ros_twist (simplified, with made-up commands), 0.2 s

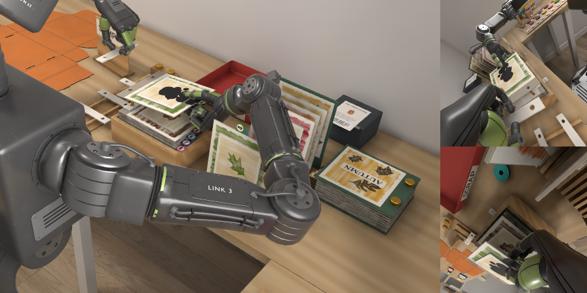R 464 -65 930, -2 100 -2, 0 -2 -100, 2, tips 15 36 124, 23 53 125, 6 53 125, -11 43 56, -22 41 51. L 466 161 966, 1 -1 -100, 1 100 -1, 9, tips 18 -30 107, 18 -62 108, 7 -45 63, -10 -43 56, -22 -42 51. Base. Camera -381 -715 1632, 66 43 -62, 59 -80 7

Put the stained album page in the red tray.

right_twist: {linear: {x: 0.008, y: 0.004, z: 0.018}, angular: {x: 0.00, y: 0.00, z: 0.00}}
right_gripper: {position: 0.000}
right_thumb: {thumb_x: 0.000, thumb_y: 0.000, thumb_z: 0.000}
right_index: {index_x: 0.000, index_y: 0.000, index_z: 0.000}
right_middle: {middle_x: 0.000, middle_y: 0.000, middle_z: 0.000}
right_ring: {ring_x: 0.000, ring_y: 0.000, ring_z: 0.000}
right_little: {little_x: 0.000, little_y: 0.000, little_z: 0.000}
left_twist: {linear: {x: 0.000, y: 0.000, z: 0.000}, angular: {x: 0.00, y: 0.00, z: 0.00}}
left_gripper: {position: 0.000}
left_thumb: {thumb_x: 0.000, thumb_y: 0.000, thumb_z: 0.000}
left_index: {index_x: 0.000, index_y: 0.000, index_z: 0.000}
left_middle: {middle_x: 0.000, middle_y: 0.000, middle_z: 0.000}
left_ring: {ring_x: 0.000, ring_y: 0.000, ring_z: 0.000}
left_little: {little_x: 0.000, little_y: 0.000, little_z: 0.000}
cmd_vel: {linear: {x: 0.000, y: 0.000}, angular: {z: 0.00}}
